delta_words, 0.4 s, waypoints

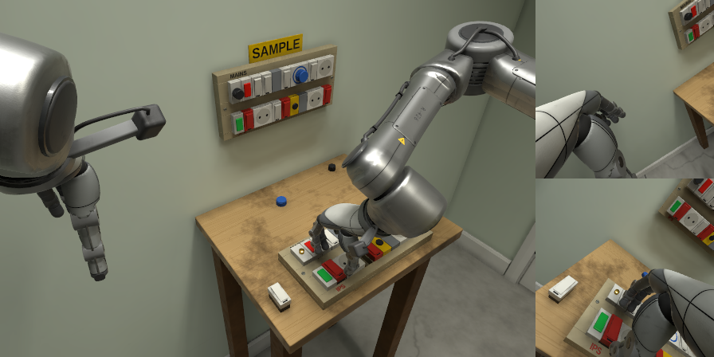R 114 535 459, 0 100 0, -56 0 83, 54, tips 13 15 134, 26 86 135, 7 86 135, -11 43 71. L -209 290 295, 0 100 0, 56 0 -83, 104, tips 9 10 133, 25 -112 135, 6 -113 135, -11 -113 131. Base. Camera 605, -1 60 80, 100 2 0

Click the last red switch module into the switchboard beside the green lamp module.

R left 6 down 2 away 7 close 19t502511500i500489500m500489500r500500500 L right 0 B500500500
